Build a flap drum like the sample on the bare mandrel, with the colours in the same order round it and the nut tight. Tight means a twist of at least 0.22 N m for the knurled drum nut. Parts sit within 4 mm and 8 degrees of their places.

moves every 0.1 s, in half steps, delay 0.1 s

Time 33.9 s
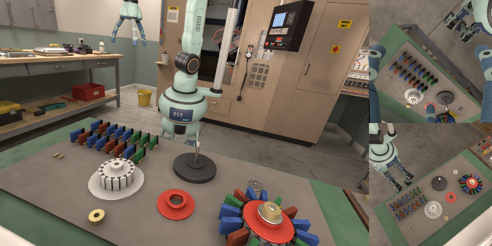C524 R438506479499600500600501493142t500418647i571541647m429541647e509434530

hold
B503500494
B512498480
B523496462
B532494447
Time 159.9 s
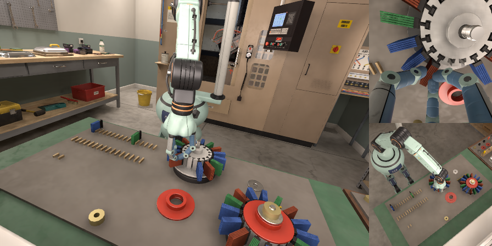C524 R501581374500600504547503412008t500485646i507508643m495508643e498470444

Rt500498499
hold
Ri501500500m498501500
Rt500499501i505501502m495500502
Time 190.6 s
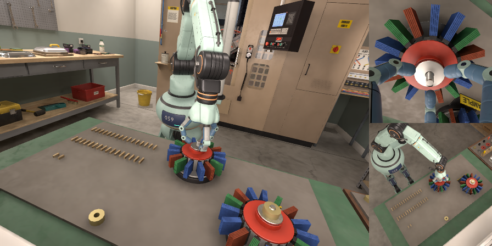C524 R519573383500600500594500465049t500466637i528516634m473515633e505460453

R500480500t500500498m497502503
hold
hold
hold
R500478500
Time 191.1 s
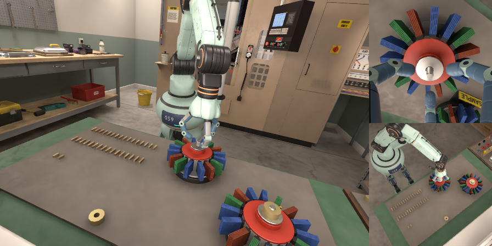C524 R519571383500600500594500465052t500466635i530517636m470517636e505459454

R500456500
R500450500t500500501
R499460501
R500478500t500499501
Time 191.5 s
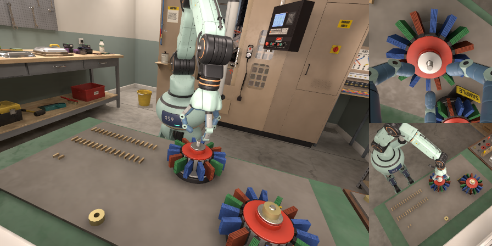C524 R519563383500600500594500465052t500466635i530517636m470517636e504457457

hold
hold
R500500500
hold
B507505500
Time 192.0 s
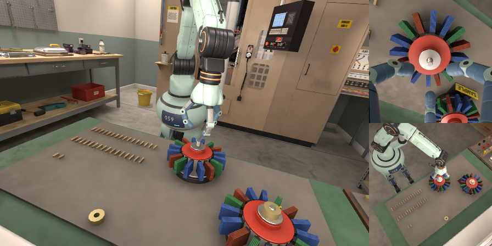C524 R519560383500600500594500465053t500465636i530517636m470517636e504456458

B516512501
B523517501
B521515500
hold
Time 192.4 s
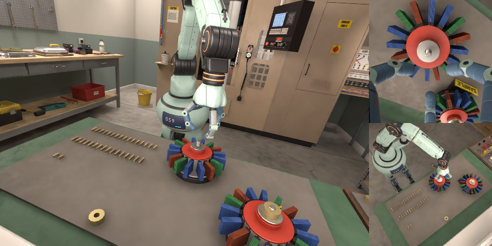C524 R522560375500600500594500465053t500465636i530517636m470517636e507456449

hold
hold
hold
hold
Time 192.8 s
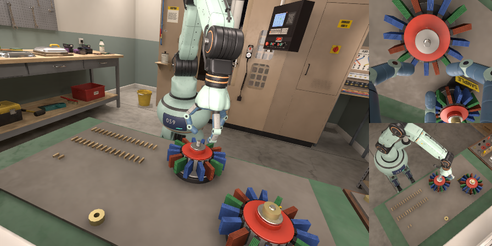C524 R522560374500600500594500465053t500465636i530517636m470517636e507456448

hold
hold
hold
hold
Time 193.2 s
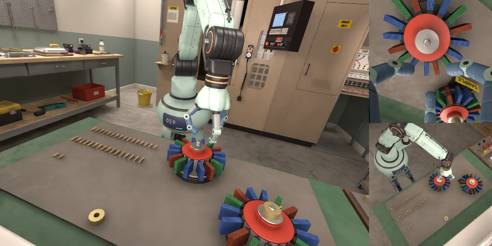C524 R522560374500600500594500465053t500465636i530517636m470517636e507456448

R482508487500490500500t500504497i496498497m504498497
R463516472500478503500t500505497
R441528454500464503500t500503498i499500500m501500500
R424536442498452504500t500505498i494496498m506496498
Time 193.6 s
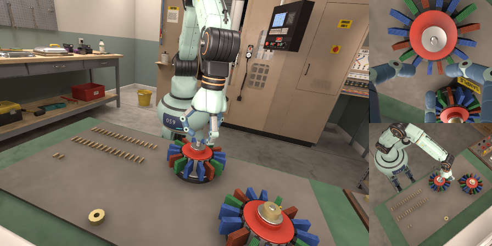C524 R518562371499600500596501472047t500468634i527516634m472516634e506458446

R416538437498448504500t500501499i499499499m502499499
R413540434497446506500t500504499i492495495m508495495
R410540434496444504500t500499500i501501500m499501500
R410540434496444504500
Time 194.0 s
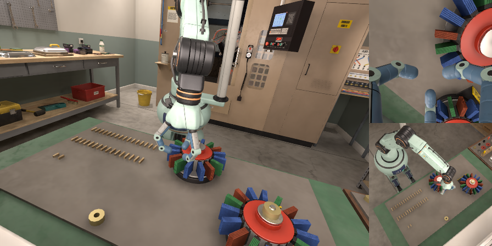C524 R500570358496600499599504510039t500471632i524514632m476514632e500468436

R413540434496446504500
R413540434494446503500
R412540432493446504500
R410540434493446504500
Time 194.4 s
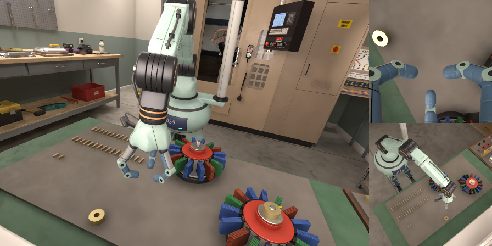C524 R481578344496600495587506549042t500471632i525515633m475515633e492484427

R416538437494448503500
R427534443493454501500
R448524459493468501500
R471514478496482501500
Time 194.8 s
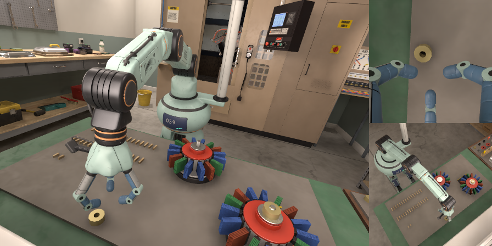C524 R463586330497599490562509578042t500471632i525515633m475515633e483507420

R488506490
R496502496
hold
R499498499500500500500
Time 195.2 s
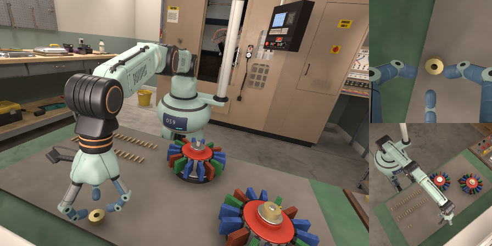C524 R459588327497599489556511582042t500471632i525515633m475515633e481516418

R500500500
hold
hold
R497518503
